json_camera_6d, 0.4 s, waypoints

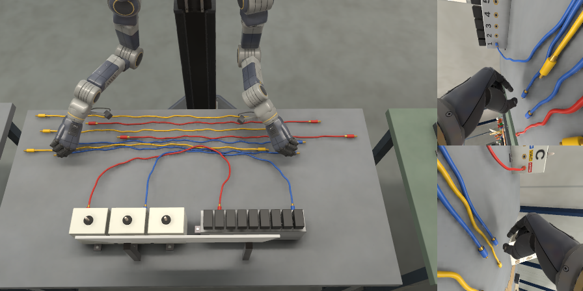R -556 17 1301, -72 45 53, 16 85 -51, 7, tips 15 31 124, 15 63 125, 6 43 75, -10 40 66, -21 39 60. L 261 11 1309, 73 36 58, 1 -86 51, 7, tips 15 -31 124, 15 -63 125, 6 -44 75, -10 -40 66, -21 -39 60. Base. Camera 1202, 0 -47 -88
{"right": {"position": [-0.556, 0.017, 1.301], "rotation": [0.677, 0.276, 0.682, 0.163, 0.847, -0.505], "gripper": 0.007, "thumb": [0.015, 0.031, 0.124], "index": [0.015, 0.063, 0.125], "middle": [0.006, 0.043, 0.075], "ring": [-0.010, 0.040, 0.066], "little": [-0.021, 0.039, 0.060]}, "left": {"position": [0.261, 0.011, 1.309], "rotation": [-0.682, 0.370, 0.631, 0.009, -0.858, 0.513], "gripper": 0.007, "thumb": [0.015, -0.031, 0.124], "index": [0.015, -0.063, 0.125], "middle": [0.006, -0.044, 0.075], "ring": [-0.010, -0.040, 0.066], "little": [-0.021, -0.039, 0.060]}, "base": [0.000, 0.000, 0.000]}

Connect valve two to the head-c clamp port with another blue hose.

{"right": {"position": [-0.593, 0.031, 1.316], "rotation": [0.678, 0.283, 0.678, 0.153, 0.848, -0.508], "gripper": 0.008, "thumb": [0.015, 0.030, 0.125], "index": [0.015, 0.063, 0.126], "middle": [0.006, 0.043, 0.075], "ring": [-0.010, 0.040, 0.066], "little": [-0.021, 0.039, 0.060]}, "left": {"position": [0.258, 0.026, 1.339], "rotation": [-0.684, 0.349, 0.640, 0.032, -0.862, 0.505], "gripper": 0.007, "thumb": [0.016, -0.032, 0.124], "index": [0.015, -0.063, 0.125], "middle": [0.006, -0.044, 0.075], "ring": [-0.010, -0.040, 0.066], "little": [-0.021, -0.039, 0.059]}, "base": [0.000, 0.000, 0.000]}
